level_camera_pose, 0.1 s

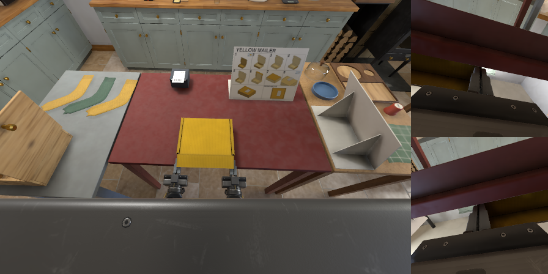R 137 732 272, 3 -6 100, -100 0 3, 2. L -139 733 281, 2 -6 100, -100 1 2, 3. Base. Head 0 60. Camera 755, 0 87 50, 100 0 0
R534683318503494600400500503002 L465683320502494600400501502003 B500500500 E500500

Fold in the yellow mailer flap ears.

R534684318504494600400500504004 L465684321502494600400501502005
